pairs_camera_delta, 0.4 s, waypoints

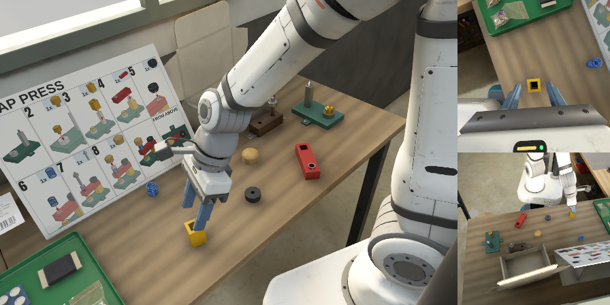R -68 117 655, -27 82 50, -43 -57 70, 53. Camera 593, -7 -76 -65

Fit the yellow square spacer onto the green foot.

position x=+1 y=+33 z=+26 rotation rx=+0.2 ry=-0.1 rz=-0.6
